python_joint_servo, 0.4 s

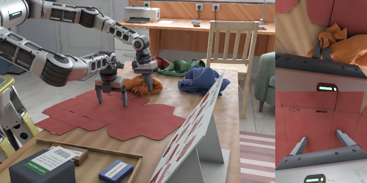R joints 62 8 -84 77 64 -70 -4, 450 66 17, 8 25 -97, 95 -30 0, 100. L joints 79 27 -102 55 91 -59 -102, 605 213 31, 19 -8 -98, -74 64 -19, 9. Torso joints 415. Base. Camera 579 -1168 534, -2 93 -35, 100 2 1
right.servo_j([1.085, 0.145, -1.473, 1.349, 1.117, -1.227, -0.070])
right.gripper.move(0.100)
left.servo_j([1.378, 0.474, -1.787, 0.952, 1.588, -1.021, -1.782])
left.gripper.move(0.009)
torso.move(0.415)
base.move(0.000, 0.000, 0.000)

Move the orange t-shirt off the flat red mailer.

right.servo_j([1.094, 0.138, -1.473, 1.310, 1.173, -1.223, -0.255])
left.servo_j([1.382, 0.594, -1.803, 1.113, 1.548, -1.011, -1.731])
left.gripper.move(0.006)
